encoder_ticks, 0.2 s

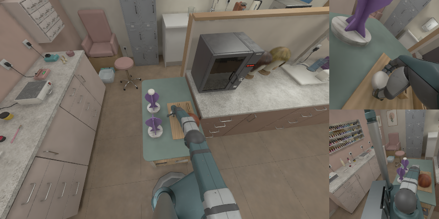R joints -70 97 35 12 0, 303 698 26, 0 0 -100, 35 94 0, 54, tips 16 12 124, 21 81 125, 4 81 126. Torso joints 852. Base. Head 63 57. Camera -28 235 970, 25 48 -84, 89 -46 0
1255,3147,2441,2179,2048,54,16,12,124,21,81,125,4,81,126,852,0,0,2048,2764,2701

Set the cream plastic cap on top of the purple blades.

1255,3147,2442,2179,2048,38,16,11,124,21,76,125,4,76,126,852,0,0,2048,2764,2701
